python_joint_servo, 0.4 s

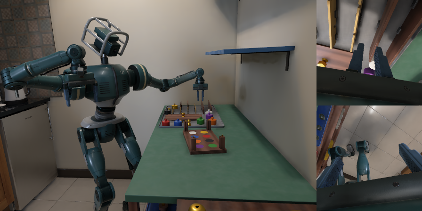R joints 114 63 -87 115 -69 107 -125, 372 -272 270, 0 0 -100, 0 -100 0, 110. L joints -45 61 75 79 75 -109 -80, 185 685 106, 13 -13 -98, 66 75 -1, 22. Torso joints 320. Base. Camera 1313 -564 443, -78 58 -22, 60 80 -5
right.servo_j([1.990, 1.097, -1.512, 2.001, -1.203, 1.875, -2.174])
right.gripper.move(0.110)
left.servo_j([-0.791, 1.060, 1.313, 1.384, 1.307, -1.904, -1.388])
left.gripper.move(0.022)
torso.move(0.320)
base.move(0.000, 0.000, 0.000)

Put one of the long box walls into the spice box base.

left.servo_j([-0.808, 1.128, 1.365, 1.129, 1.273, -1.893, -1.640])
